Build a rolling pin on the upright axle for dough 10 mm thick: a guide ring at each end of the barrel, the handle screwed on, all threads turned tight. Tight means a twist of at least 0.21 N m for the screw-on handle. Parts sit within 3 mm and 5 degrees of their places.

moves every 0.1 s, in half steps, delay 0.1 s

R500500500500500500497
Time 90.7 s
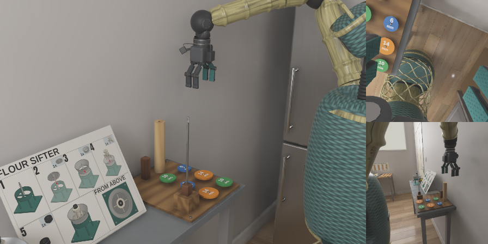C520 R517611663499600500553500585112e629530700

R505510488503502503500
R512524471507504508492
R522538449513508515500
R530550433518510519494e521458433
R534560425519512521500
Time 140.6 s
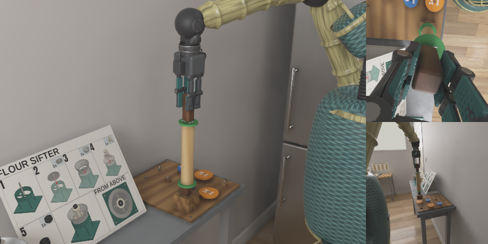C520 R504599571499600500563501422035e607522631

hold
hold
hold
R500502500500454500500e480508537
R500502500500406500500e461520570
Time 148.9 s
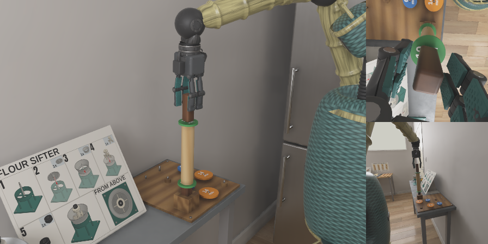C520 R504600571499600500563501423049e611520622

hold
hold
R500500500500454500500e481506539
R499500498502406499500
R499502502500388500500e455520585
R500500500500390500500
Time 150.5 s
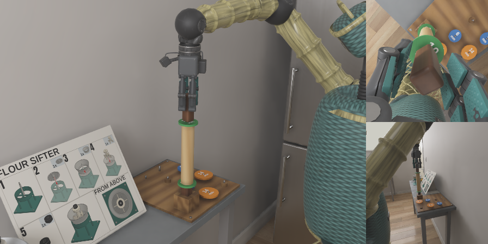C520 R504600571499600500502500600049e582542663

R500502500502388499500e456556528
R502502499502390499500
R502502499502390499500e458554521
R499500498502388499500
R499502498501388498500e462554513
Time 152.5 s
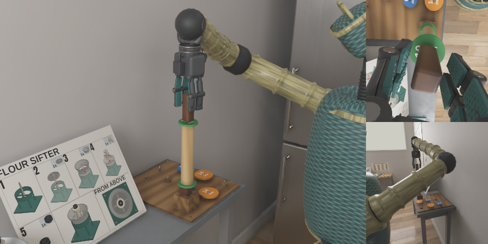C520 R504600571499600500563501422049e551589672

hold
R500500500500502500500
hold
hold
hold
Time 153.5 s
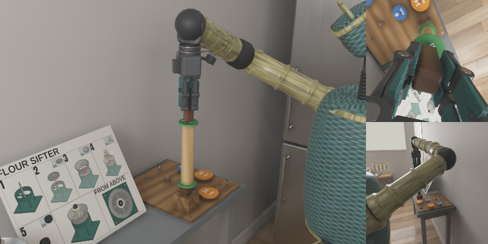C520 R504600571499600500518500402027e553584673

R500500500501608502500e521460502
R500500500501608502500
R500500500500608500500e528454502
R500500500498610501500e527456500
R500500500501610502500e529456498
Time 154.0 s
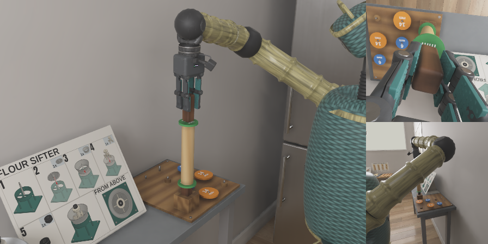C520 R504600571499600500420500440027e559573673

R500500500501608502500
R500500500501608502500e531450493
R500500500501610502500
R500500500500610500500e534450488
R499500498501610502500e535452485
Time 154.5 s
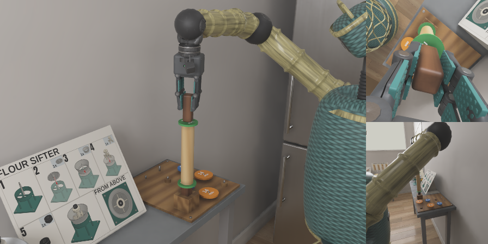C520 R504600571499600500404499528027e568560672

R500500500501608502500
R500500500501608502500e541448477
R500498500501610502500
R498498501501610502500e541450471
R500498500501608502500
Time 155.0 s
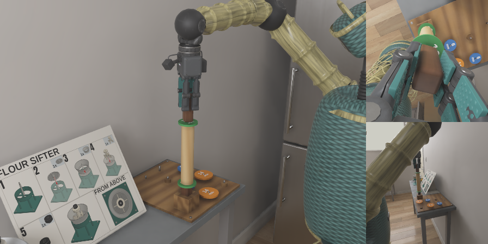C520 R504600571499600500484500599027e578546666

R500498500501608502500e545450461
R500498500501610502500
R500498500501610502500e548454450
R500498500501608502500
R500498500501608502500e548458444
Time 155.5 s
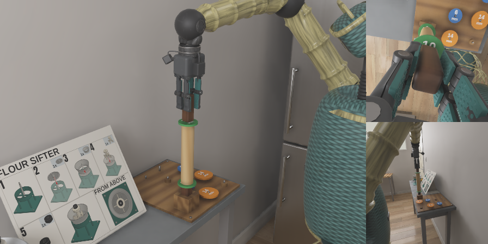C520 R504600571499600501576500565027e590534655

R500498500501610502500
R500498500501610502500e549464433
R500498500501608502500
R500498500501608502500e548474425
R500498500501608502500
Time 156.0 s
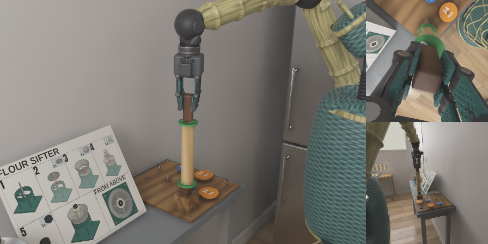C520 R504600571500600500595500469027e602524638

R500498500501588502500
R500498500501562502522e525490453
R501498502501532502500
R501498502500512500500
hold
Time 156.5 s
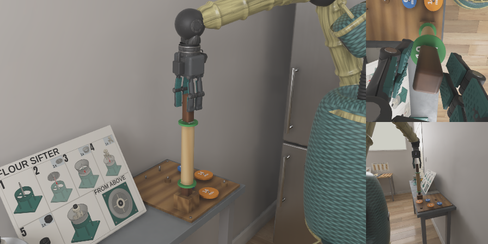C520 R504600571499600500561501421049e611520623

hold
hold
hold
R500500500500456500500
R500500500500412500500e468512566
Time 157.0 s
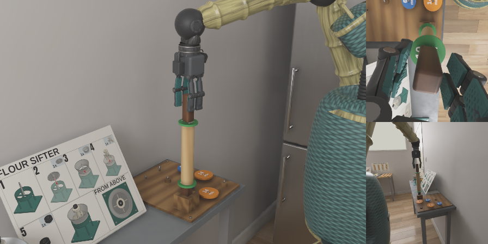C520 R504600571499600500560501420049e611520623

R499502502500396500500e458518582
R501502502500396500500
R501500498500396500500e455528572
R501500498502394499500
R498500501502396499500e451536565
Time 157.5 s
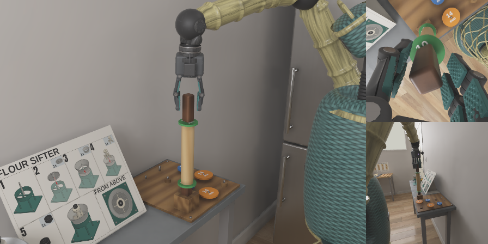C520 R504600571499600500600501509049e600525642

R500500500500396500500
R500500500499396498500e453542558
R500500500501396498500
R499502498502396499500e453546546
R499502498500396500500
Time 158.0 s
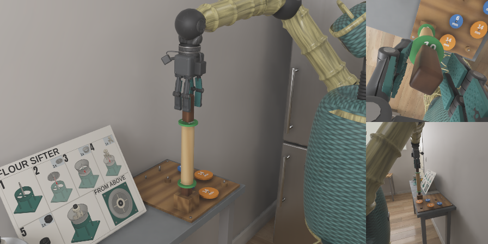C520 R504600571499600501556500583049e588535657

R500500500499396498500e455550539
R502500499501396498500e456552534
R499502498502396499500
R499500498500396500500e460550527
R502500499500396500500
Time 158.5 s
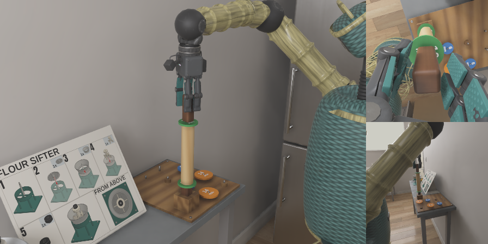C520 R504600571499600501454499589049e576548667

R501502502502396499500e462552520
R500500500502396499500
R499500498502396499500e464550511
R501500498502396499500
R499502498501396498500e467552508
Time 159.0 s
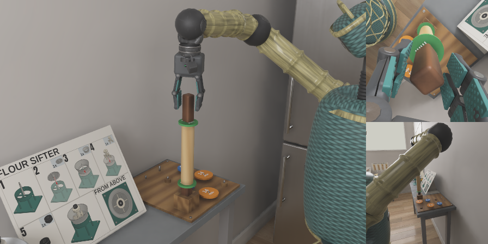C520 R504600571498600501401498511049e567562672

R499502498499394498500
R500502500500402500500e474544504
R502500501502440499500
R502500499502478499500
hold
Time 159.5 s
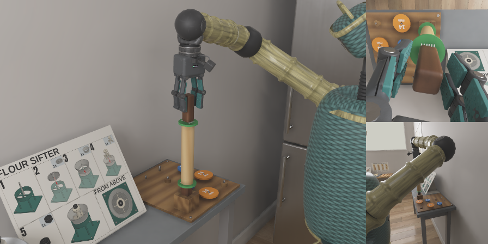C520 R504600571499600500420499440049e560573674

R500500500500502500469
hold
hold
hold
hold
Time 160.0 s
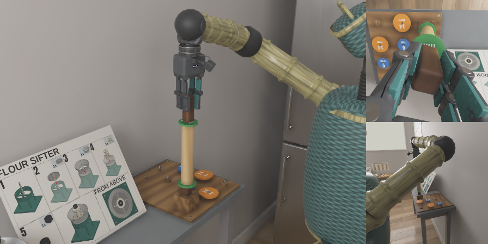C520 R504600571499600501420500440027e560573673

hold
R499500498498544501500e509484502
R499500498498590501500e521464500
R502500499499608502500e529454498
R500500500501610502500
R498500501500610500500e534450490
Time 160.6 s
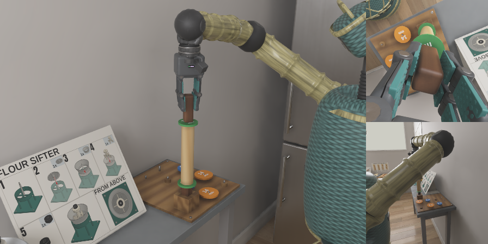C520 R504600571499600500401499488027e563567673

R500500500500608500500e533454490
R500500500501608502500e536452487
R500500500501608502500
R500500500501610502500e541446477
R500500500501610502500
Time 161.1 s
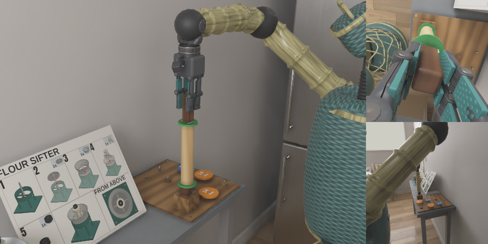C520 R504600571500600500438500578027e573553669

R500500500501608502500e541450471
R500500500501608502500
R500500500501610502500e545450461
R500500500500610500500
R500500500500608500500e546454453
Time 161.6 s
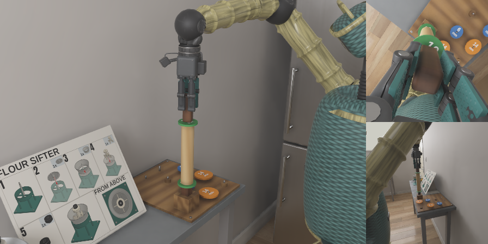C520 R504600571499600500535500594027e584539661

R500498500501608502500e547456448
R500498500501610502500
R500498500500608500500e548460437
R500498500500594500500
R500498500501580502500e535476450
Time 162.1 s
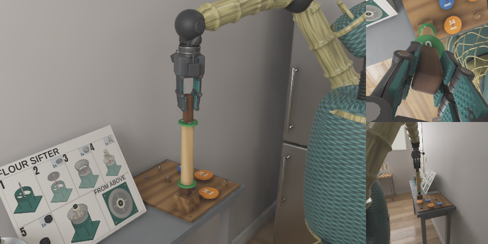C520 R504600571499600500598501519027e597528646

R501498502502564501500
R501498502502550501500
R500498500500540500500
R500498500500532500500
R500498500500520500500
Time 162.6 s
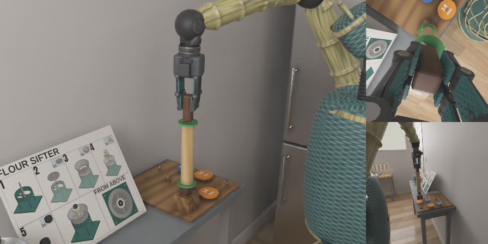C520 R504600571499600500594501465027e604523636

Re501498498
hold
hold
R500498500500504500532
hold
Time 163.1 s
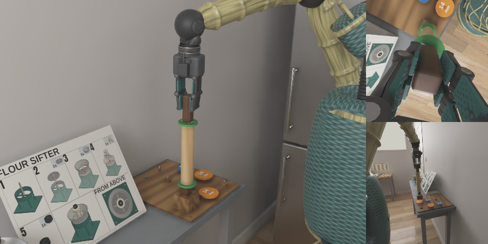C520 R504600571499600500591501458027e605523634

hold
hold
R500496500500500500506
R500478500
R500456500500500500510
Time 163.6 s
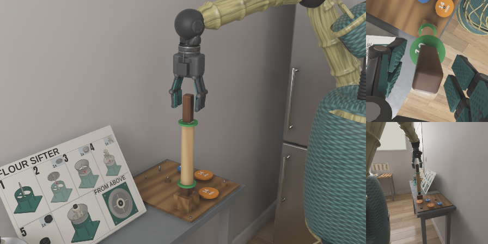C520 R504600571499600500590501457062e605522634

R502432499e510494499
R502418499500500500506e510496499
R500426500e508496498
R500446500e503498495
R498472501e501500496
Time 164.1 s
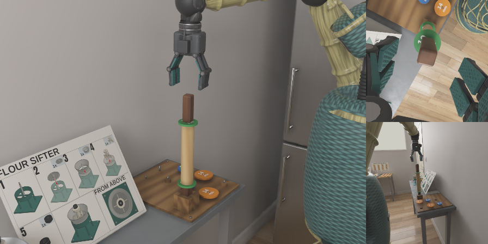C520 R504583571499600500590501457080e607521634

R500492500e499500498
R500500500
hold
hold
hold
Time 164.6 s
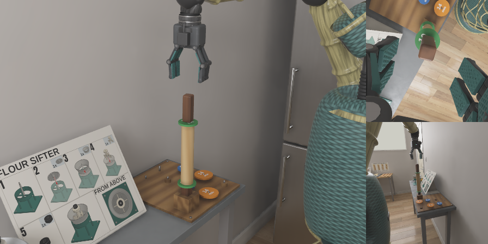C520 R504579571499600500590501457080e608521633

hold
hold
hold
hold
hold
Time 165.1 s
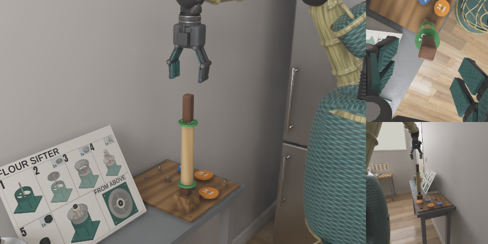C520 R504579571499600500590501457080e608521633

done
